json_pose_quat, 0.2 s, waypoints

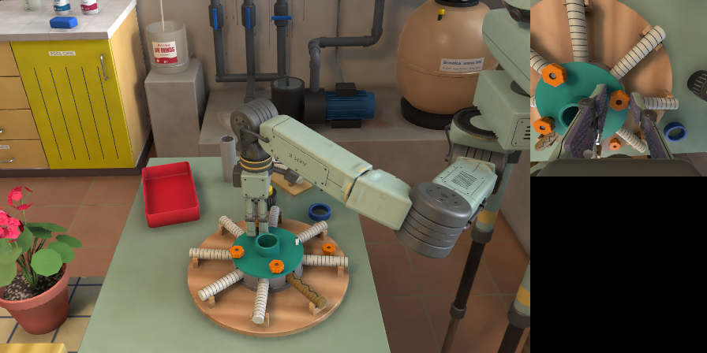R 693 96 90, 0 0 -100, -5 -100 0, 34. Base. Camera 626 929 775, 5 -83 -56, -100 -4 -2
{"arm": {"position": [0.693, 0.096, 0.090], "rotation": [0.000, 1.000, -0.026, 0.000], "gripper": 0.034}, "base": [0.000, 0.000, 0.000]}

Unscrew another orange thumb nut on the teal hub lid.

{"arm": {"position": [0.693, 0.095, 0.090], "rotation": [0.001, 0.975, -0.223, 0.000], "gripper": 0.024}}
